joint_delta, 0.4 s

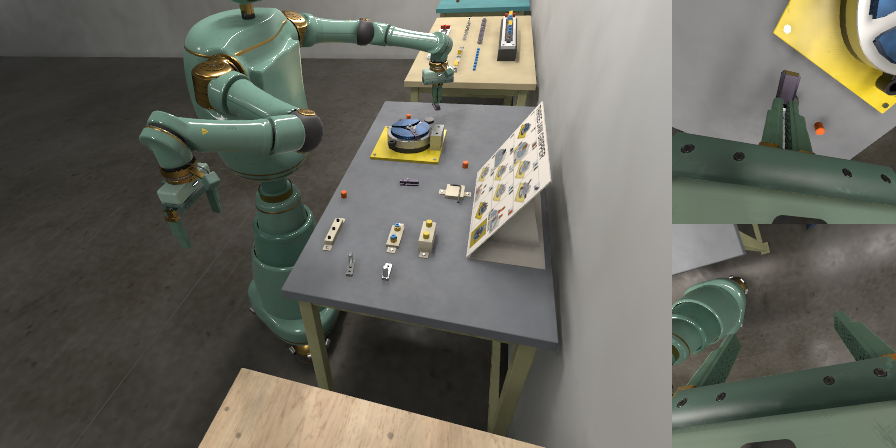R joints 83 17 78 118 39 139 -7, 163 -579 274, 0 0 -100, 0 -100 0, 110. L joints 70 55 -72 63 109 -98 -34, 518 479 111, 0 0 -100, -94 -35 0, 5. Torso joints 419. Base. Camera 705 -1124 805, -30 71 -63, 94 32 -10

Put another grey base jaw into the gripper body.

R499501501498501500500500 L489506505554494494430495 B500500500
